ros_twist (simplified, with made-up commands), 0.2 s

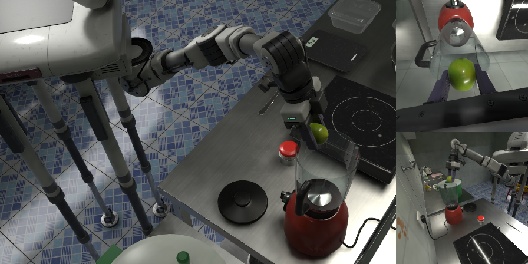R 664 -493 395, 31 -20 -93, 55 84 0, 44. Camera 433 -1095 1167, -2 65 -76, 99 -10 -12

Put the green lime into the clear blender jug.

twist: {linear: {x: 0.055, y: -0.069, z: -0.141}, angular: {x: 0.00, y: 0.00, z: 0.00}}
gripper: {position: 0.040}
